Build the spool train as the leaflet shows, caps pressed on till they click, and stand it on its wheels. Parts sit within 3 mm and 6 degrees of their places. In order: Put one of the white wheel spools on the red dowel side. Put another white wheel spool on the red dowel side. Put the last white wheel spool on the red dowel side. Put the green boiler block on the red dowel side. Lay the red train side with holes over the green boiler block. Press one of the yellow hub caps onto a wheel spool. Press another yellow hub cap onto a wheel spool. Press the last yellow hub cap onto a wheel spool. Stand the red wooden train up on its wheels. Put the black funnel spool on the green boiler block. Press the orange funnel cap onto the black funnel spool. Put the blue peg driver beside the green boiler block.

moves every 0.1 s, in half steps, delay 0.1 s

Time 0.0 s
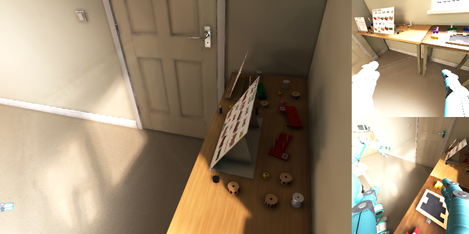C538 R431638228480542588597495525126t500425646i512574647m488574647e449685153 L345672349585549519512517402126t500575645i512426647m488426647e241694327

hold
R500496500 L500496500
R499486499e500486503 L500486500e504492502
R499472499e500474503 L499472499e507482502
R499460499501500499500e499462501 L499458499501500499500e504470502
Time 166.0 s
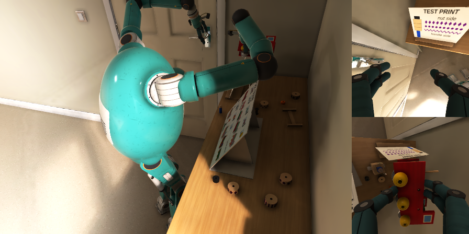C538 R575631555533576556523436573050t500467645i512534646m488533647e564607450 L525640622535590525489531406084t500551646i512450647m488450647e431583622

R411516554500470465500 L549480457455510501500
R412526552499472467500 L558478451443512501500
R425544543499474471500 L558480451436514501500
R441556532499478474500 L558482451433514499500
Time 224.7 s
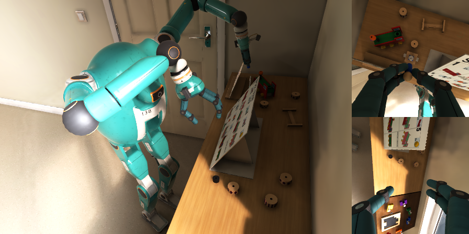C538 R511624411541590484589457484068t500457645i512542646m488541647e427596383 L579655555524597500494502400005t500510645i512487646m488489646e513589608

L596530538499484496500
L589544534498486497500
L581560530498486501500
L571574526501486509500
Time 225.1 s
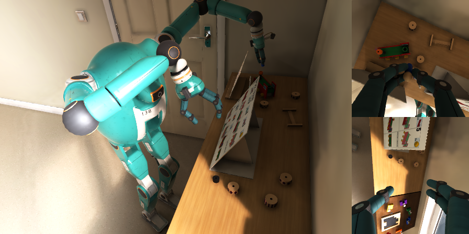C538 R511624411541590484589457484068t500457645i512542646m488541647e427596383 L600661564525597501505500400005t500510645i512487646m488489646e523594603

L559588523502486518500
L547596516503486525500
L532596512502488528500e562568428
L522588507501490523500
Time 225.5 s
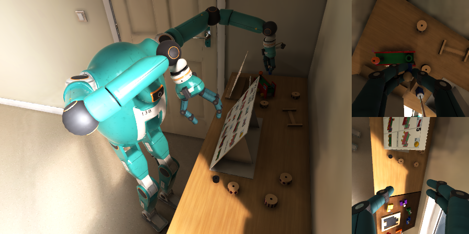C538 R511624411541590484589456484068t500457645i512542646m488541647e427596383 L613679569512599504515502401005t500510645i512487646m488489646e537607592

L512568504502492513500
L505552504502494506500
L502530503501498502500
L501514502
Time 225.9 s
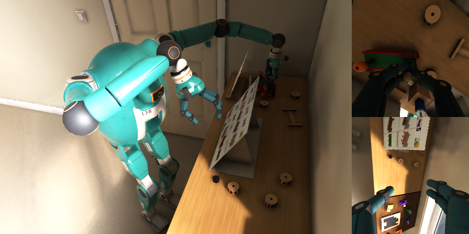C538 R511624411541590484589456484068t500457645i512542646m488541647e427596383 L615694570499600505520505402005t500510645i512487646m488489646e544619581

L500504500
hold
hold
hold
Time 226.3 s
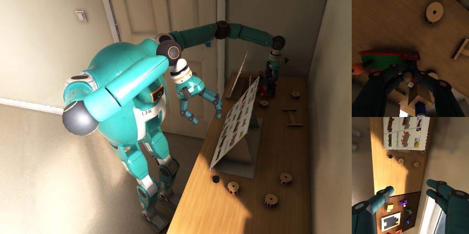C538 R511624411541590484589457484068t500457645i512542646m488541647e427596383 L615696570499600505520505402005t500510645i512487646m488489646e545620580

hold
L500500500499498503500
L498502501497498509500
L497506499495500511500
L499508498
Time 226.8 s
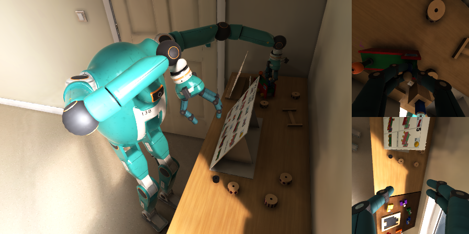C538 R511624411541590484589457484068t500457645i512542646m488541647e427596383 L615697570495600504521505402005t500510645i512487646m488489646e545621578

L500508500
L500508500
L500508500
L500508500
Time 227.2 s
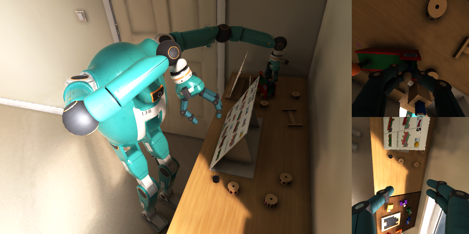C538 R511624411541590484589457484068t500457645i512542646m488541647e427596383 L615698570494600503521504402005t500510645i512487646m488489646e546623576

L500506500
hold
hold
L500504500
L500508500
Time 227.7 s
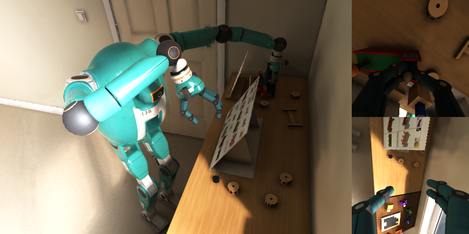C538 R511624411541590484589457484068t500457645i512542646m488541647e427596383 L615699570494600503521504402005t500510645i512487646m488489646e546624576

hold
hold
hold
Lt500496498i500503499m500503499
Lt500501500i500501500m500501500
